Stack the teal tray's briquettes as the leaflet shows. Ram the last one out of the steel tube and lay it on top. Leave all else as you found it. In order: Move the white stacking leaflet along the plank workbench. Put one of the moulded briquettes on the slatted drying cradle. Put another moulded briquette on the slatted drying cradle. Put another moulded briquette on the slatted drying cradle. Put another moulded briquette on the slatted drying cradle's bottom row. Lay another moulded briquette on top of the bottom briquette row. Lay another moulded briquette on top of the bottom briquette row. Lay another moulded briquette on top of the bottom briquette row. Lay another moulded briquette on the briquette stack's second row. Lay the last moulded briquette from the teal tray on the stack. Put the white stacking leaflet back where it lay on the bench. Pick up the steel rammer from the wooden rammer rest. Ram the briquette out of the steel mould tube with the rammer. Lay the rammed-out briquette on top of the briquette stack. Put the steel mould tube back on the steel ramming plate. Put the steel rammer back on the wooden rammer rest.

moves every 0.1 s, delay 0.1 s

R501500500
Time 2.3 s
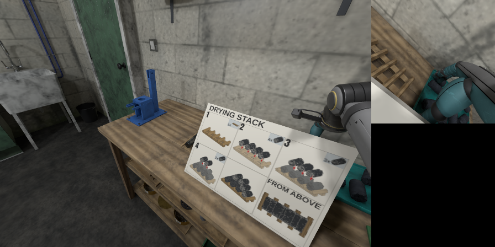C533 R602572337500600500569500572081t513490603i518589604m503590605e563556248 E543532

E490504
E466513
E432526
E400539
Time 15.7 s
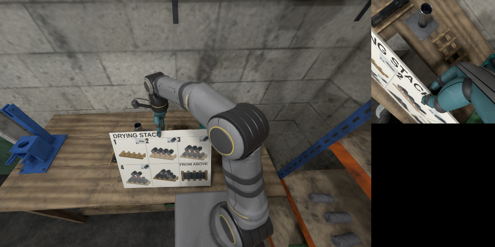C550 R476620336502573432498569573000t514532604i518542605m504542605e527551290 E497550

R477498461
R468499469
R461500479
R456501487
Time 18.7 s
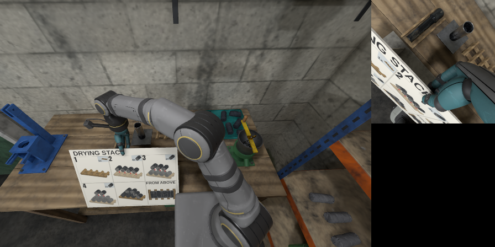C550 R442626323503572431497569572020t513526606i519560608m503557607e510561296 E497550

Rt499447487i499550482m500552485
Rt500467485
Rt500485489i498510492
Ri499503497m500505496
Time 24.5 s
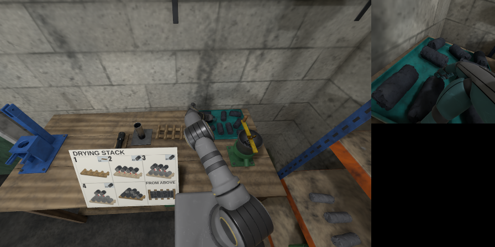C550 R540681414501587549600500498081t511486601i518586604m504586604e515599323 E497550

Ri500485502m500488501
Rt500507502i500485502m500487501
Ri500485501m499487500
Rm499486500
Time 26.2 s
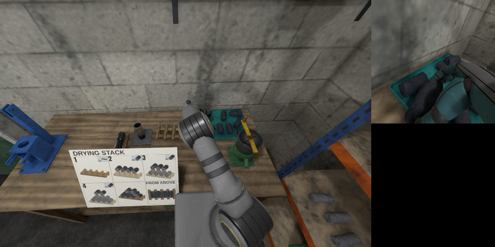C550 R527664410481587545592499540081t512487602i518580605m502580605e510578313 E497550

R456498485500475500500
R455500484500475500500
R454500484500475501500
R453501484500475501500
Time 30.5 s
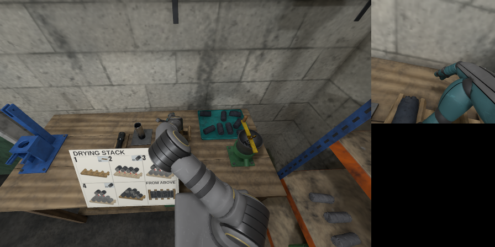C550 R477665397452585523537496593081t513479598i518595602m503597601e492581299 E497550

R543500520503526503500t500502501
R544502520503526503500
R544503521504526503500t499501500
R543503521504526503500
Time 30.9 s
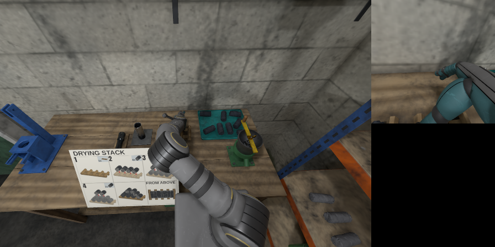C550 R491665403457582539562495578081t513482599i518595602m503597601e492584300 E497550

R543503521504526503500
R543503521503525503500
R543503521503525503500
R543503521503526503500
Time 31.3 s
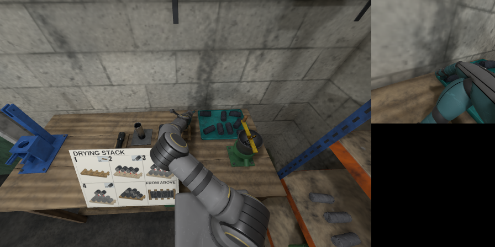C550 R505666411468579552582495558081t513482599i518595601m503597601e492590304 E497550

R543503521503526503500e512516520
R543503521504526503500e515517522
R543503522504526503500e518519524
R547504524504526503500
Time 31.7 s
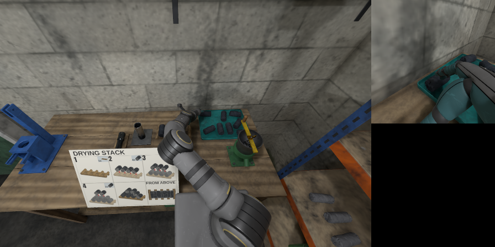C550 R520667418482576563595496532081t513482599i518595601m503597601e497595311 E497550

R549505526503525503500
R546508524503524503500
R539509520503523503500
R527511514503519502500
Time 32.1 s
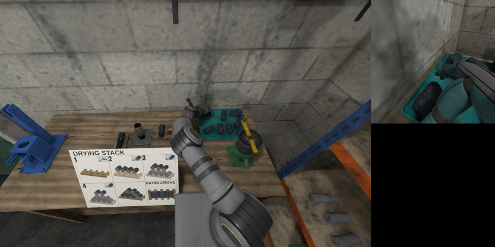C550 R535670425498573568600499504081t513482599i518595601m503597601e506604320 E497550

R518512508502515502500
R510509504
hold
hold
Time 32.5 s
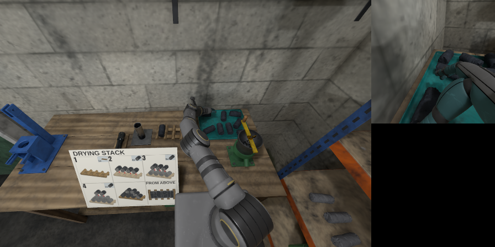C550 R539673428506572569600501491081t513482599i518595601m503597601e512611323 E497550

hold
hold
R500509501500499500500
R500518502500498499500
R500524503
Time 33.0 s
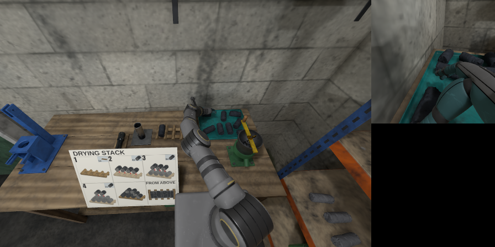C550 R539675428505572569600500492081t513482599i518595601m503597601e513613323 E497550

R501523503500498500500
R501515502500498500500
hold
hold
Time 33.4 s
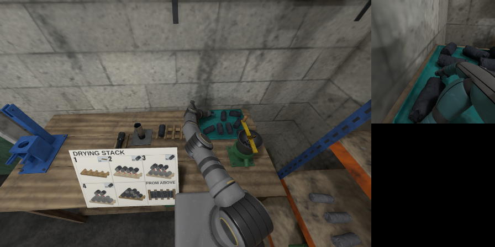C550 R539681429504572569600500494081t513482599i518596601m503597601e516618324 E497550

Ri500504497
Ri500504496
Ri500504496
Rt496500501i500491504m500488504
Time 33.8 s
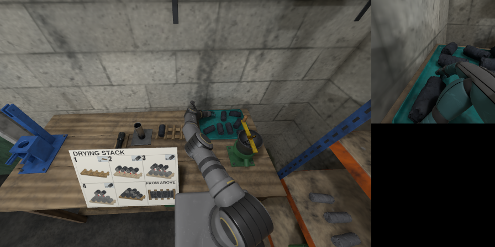C550 R539681429504572569600500494081t513482599i518598599m503597601e516618324 E497550

Rt497509504i500485505m500485503
Rt499511504m500485502
Rt502515504i500487503m500486501
Rt500514502i500485502m500487501
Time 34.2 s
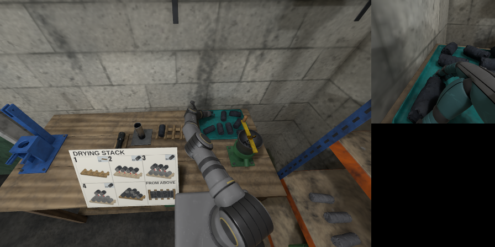C550 R539681429504572569600500494081t511488602i518585604m503584604e516618324 E497550

Rt497512502i500485502m500487501
Rt496514502i500485502m500486500
Rt498517502i500485501m500485499
hold
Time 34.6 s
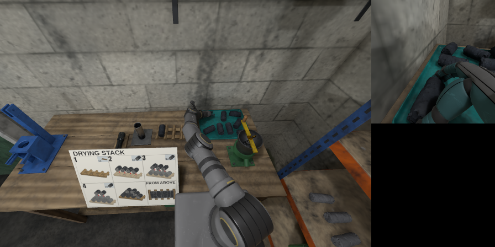C550 R539681429504572569600500494080t510491602i519583604m504583605e516618324 E497550

hold
R500489499500499500500
R499477499500496500500
R496467497499490499500
R493465494498483498500
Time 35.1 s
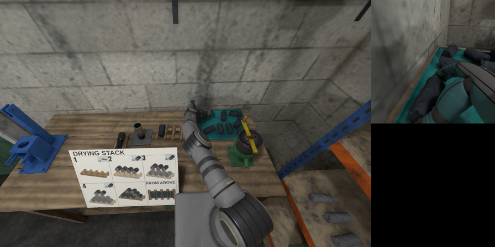C550 R539676429502572569600499498079t510491603i519583604m504583604e512612323 E497550

R489469490497478497500
R485473488497476497500
R480479484496475497500
R476483482496475497500
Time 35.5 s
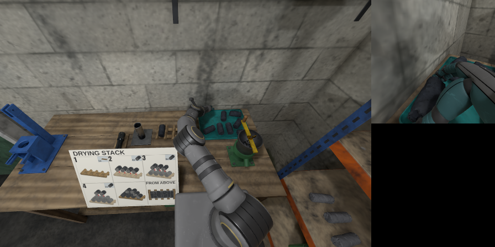C550 R534667425487575565597497523080t510492603i519584604m504584604e505598318 E497550

R471489479496475497500
R467494478497475497500
R465497476497475497500
R463499475496474496500
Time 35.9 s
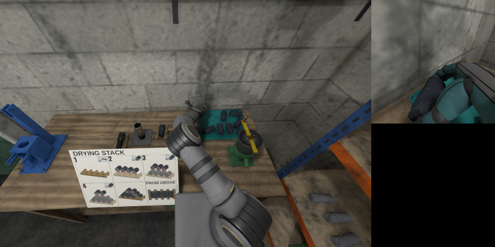C550 R523664418472578557587495550080t510493603i519585604m504585604e500590312 E497550

R462500475496474496500
R461501475496474497500
R462501475496475497500e493487485
R462501475496475497500e494489487
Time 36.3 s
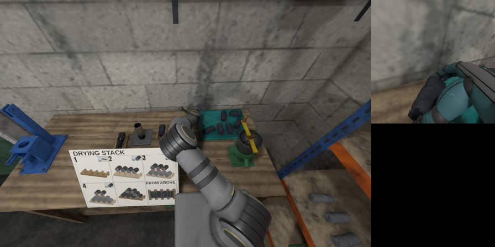C550 R510664410461581544569494572081t510493603i519586603m504586604e497584307 E497550

R462500475496474497500e496488488
R461501474496474497500e499487490
R459501474497474497500
R458502473497475497500
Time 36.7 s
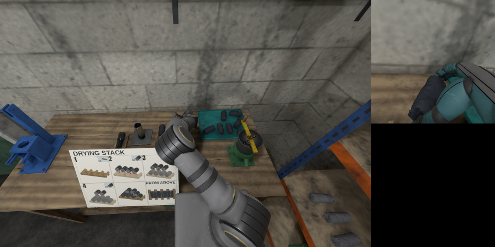C550 R497665401454584528545495589081t510493603i519587603m504586604e496581303 E497550

R459504474497475497500
R462507476496475497500
R468511480496475497500e502501504
R476514485496476498500e502507508
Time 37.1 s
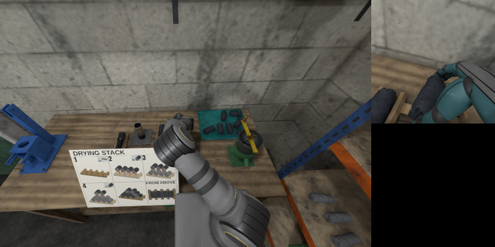C550 R484667393452587512519497598081t510493603i519587603m504586604e496579302 E497550

R485517490497481498500
R491518494498487499500
R495513497
R499507499499497500500
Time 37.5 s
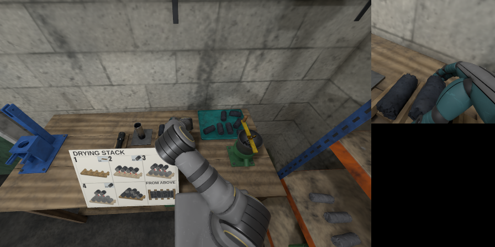C550 R479673390452588501501500600081t510493603i519587603m504586604e496582304 E497550

hold
hold
hold
hold
R500504499
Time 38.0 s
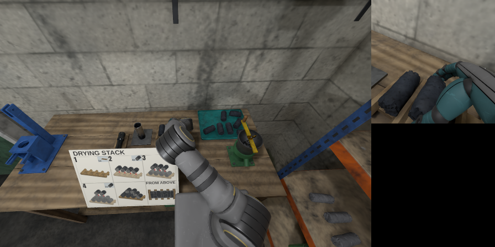C550 R479673390452588500500500600081t510494603i519587603m504586604e496583305 E497550

R499509498
R499512497
R499511497501500500500
hold
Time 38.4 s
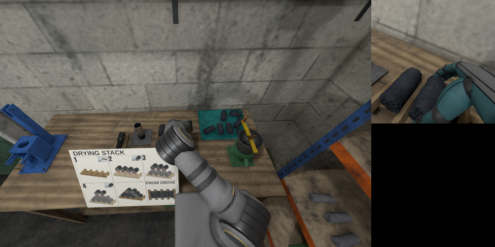C550 R479676389452588500500500600081t510494603i519587603m504586604e495585305 E497550

hold
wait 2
R500500500t499510501i500486502m500486500
R500501500t500503500i500495501m500495500
Rt500499500i500501500m500501500
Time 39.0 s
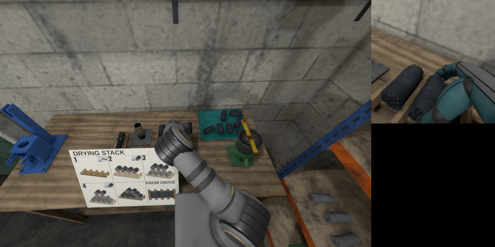C550 R478678389452588501500499600081t510493603i519587603m504587604e495586305 E497550

R501498500
R503488500500500499500t499498500i500501500m500502500
R506478501500500496500t500499500i500502500m500502500
R512469501500499490500t501497500i500502501m500505500e506475490
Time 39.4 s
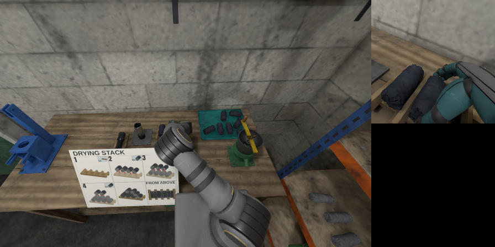C550 R479676389453588501500499600081t510490603i519589603m504589604e496583304 E497550

R520468502500499484500t502492497i499509497m500509497e507474488
R533472503500500479500t502491496i499507496m500509496e506477488
R544480504500500477500i499504497m500504497
R555488506501500476500i500503497m500501499
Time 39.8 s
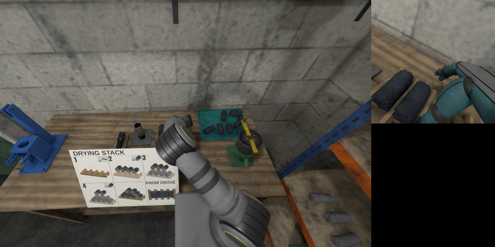C550 R486667390469595500500500600081t512482600i518596601m504597601e498576301 E497550

R561496506501500475500
R564501506500500475500
R565503506500500475500t500501500i500503498e495510504
R566504506500500476500i500503498e495514506
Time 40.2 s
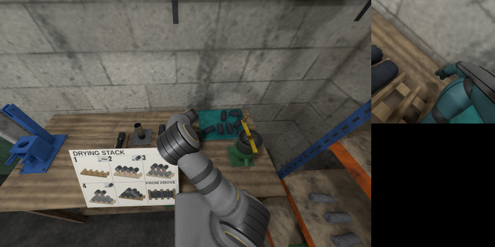C550 R506666391495600501499499600081t512480599i518596601m504597601e498576301 E497550

R566504506501500475500
R566504506501500475500
R565504506501500475500
R566505505500500477500
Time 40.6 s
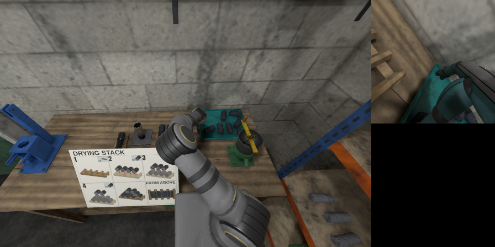C550 R528667393523597501499499600081t513482599i518596601m504597601e497581304 E497550

R566506505500500478500
R562509505500500479500
R555512505500499480500
R541514504500499483500
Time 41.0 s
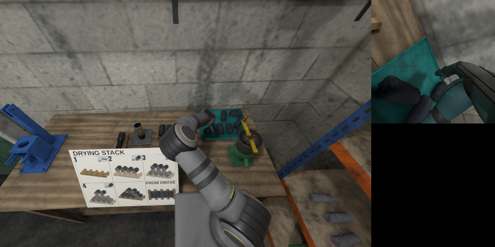C550 R549669394546589501499500600081t513482599i518596601m504597601e499586310 E497550

R528514502500500487500
R515510501501500492500
hold
hold
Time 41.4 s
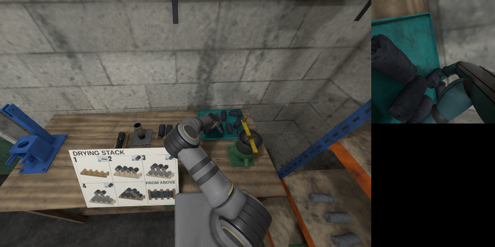C550 R558673395558582501498500600081t513482599i518596601m504597601e501590312 E497550

hold
hold
hold
R500510500e499507502
R500519500500499500500
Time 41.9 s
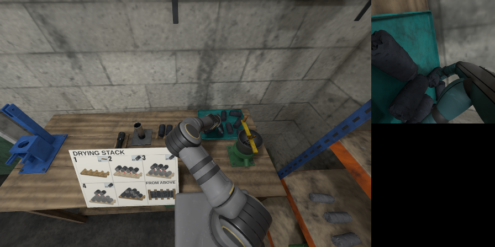C550 R559673395558581502498500600081t513482599i518596601m504597601e501590313 E497550

R500525500
R500522500500498500500
R500514501
R500507501500499500500
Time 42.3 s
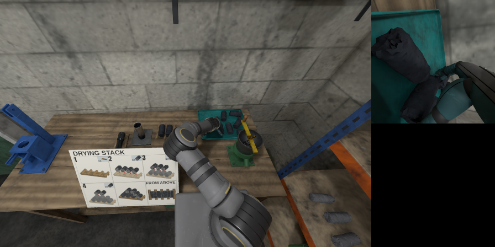C550 R558680395558581502497500600081t513482599i518596601m504597601e497600313 E497550

hold
R501501500
hold
hold
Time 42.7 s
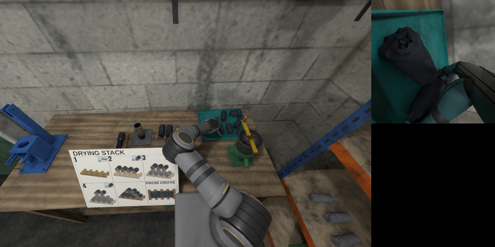C550 R558682395558581502496500600081t513482599i518596601m504597601e497601313 E497550

Rt497501501i500493503m500488504
Rt498509504m500486503
Rt499511504m500486503
Rt501515504i501498501m500486502
Rt501513502i501499500m500488501
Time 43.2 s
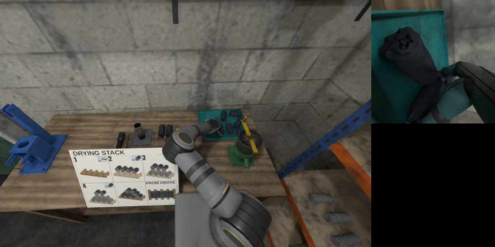C550 R558681395558581502496500600081t510486602i518590604m504584604e497601313 E497550

Rt500512501m500487500
Rt500516501m499486499
Rt500517501
R501500500
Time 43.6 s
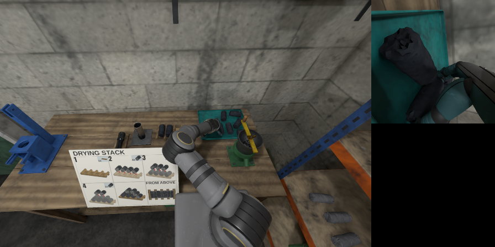C550 R558681395558581502496500600081t512492602i518590604m503583605e497601313 E497550

Ri501497501m501485500
hold
hold
R500488500500500502500
